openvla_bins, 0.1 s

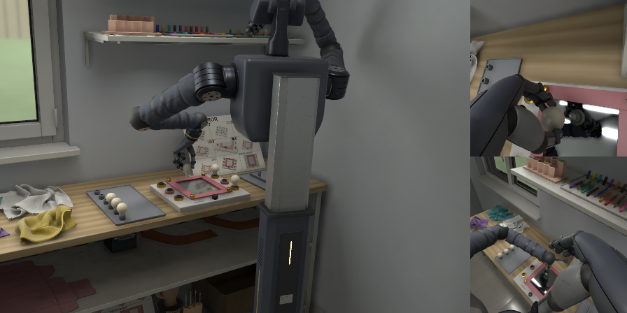R 99 -468 1757, -30 94 -16, -85 -19 49, 96, tips 15 -12 123, 21 106 124, 4 106 125, -13 107 122, -28 104 102. L -210 44 2045, 18 96 21, 94 -11 -32, 31, tips 15 -22 124, 24 -68 125, 6 -68 125, -10 -43 58, -22 -41 52. Base. Camera 1503, 5 -96 -28

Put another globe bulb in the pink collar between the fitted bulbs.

128 128 128 128 128 128 255 128 128 128 128 128 128 128 128 128 128 128 128 128 128 128 146 127 133 129 116 125 42 128 127 128 128 128 128 128 128 128 128 128 128 128 128 128 128 128 128
